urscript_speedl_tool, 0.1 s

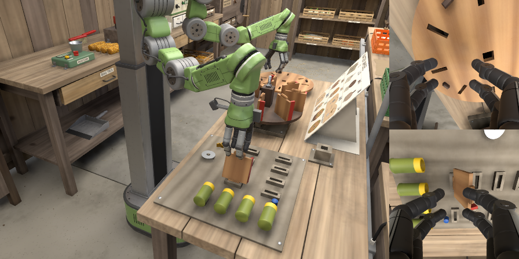R 127 475 684, 0 100 0, 44 0 90, 26, tips 18 -21 147, 18 21 147, -18 21 147, -18 -21 147. L 429 517 1508, -10 99 -9, 69 0 -72, 50, tips 18 33 147, 18 -33 147, -18 -33 147, -18 33 147. Base. Camera 1414, 1 52 86, 100 -1 0

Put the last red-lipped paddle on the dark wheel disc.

speedl(in_tool([-0.002, 0.029, 0.017, 0.21, 0.01, -0.01]), a=5) # right
rq_move(216) # right
set_thumb([0.000, 0.018, 0.004]) # right
set_index([0.000, -0.013, 0.000]) # right
set_middle([0.000, 0.000, 0.000]) # right
set_ring([0.000, 0.012, 0.000]) # right
speedl(in_tool([0.000, 0.000, 0.000, 0.00, 0.00, 0.00]), a=5) # left
rq_move(153) # left
set_thumb([0.000, 0.000, 0.000]) # left
set_index([0.000, 0.000, 0.000]) # left
set_middle([0.000, 0.000, 0.000]) # left
set_ring([0.000, 0.000, 0.000]) # left
set_base([0.000, 0.000, 0.00])
